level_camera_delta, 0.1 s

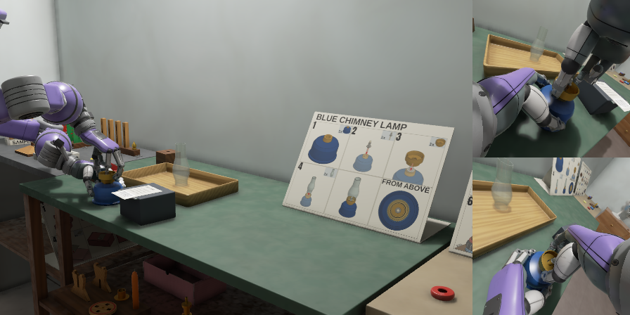R -383 397 1506, 0 100 1, 94 1 -34, 44, tips 15 16 124, 23 74 125, 6 76 125, -10 41 61. L -391 450 1510, 49 54 -68, -81 0 -59, 79, tips 16 -2 125, 23 -96 126, 6 -96 125, -10 -43 56. Base. Camera 482, 0 22 97, 100 0 0

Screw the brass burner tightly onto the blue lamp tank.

R501500499499555500485t502511499i500496499m500495499r500500497 L500500500500500500486t501463496i500518501m500519498r500500500 B500500500
